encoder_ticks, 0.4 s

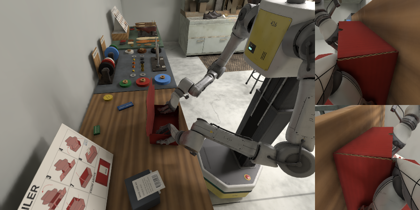R joints 10 13 -45 98 -1 -35 -46, 595 -6 40, 81 -7 -59, 9 100 0, 7, tips 14 24 133, 24 48 133, 6 47 134, -12 51 131. L joints 9 35 -29 103 64 -34 -100, 619 195 35, 81 -12 -57, 15 99 1, 6, tips 14 -24 133, 24 -45 132, 7 -47 133, -11 -52 131. Torso joints 834. Base. Camera 636 709 715, -2 -76 -65, -100 5 -2
2158,2201,1533,3168,2033,1655,1519,7,14,24,133,24,48,133,6,47,134,-12,51,131,2154,2451,1718,3216,2776,1662,910,6,14,-24,133,24,-45,132,7,-47,133,-11,-52,131,834,0,0,2048

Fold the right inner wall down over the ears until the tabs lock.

2125,2174,1548,3107,1958,1758,1499,1,14,37,131,21,41,130,6,45,132,-12,51,131,2151,2450,1713,3205,2801,1690,868,1,13,-32,132,22,-42,131,6,-46,133,-11,-52,131,833,0,0,2048
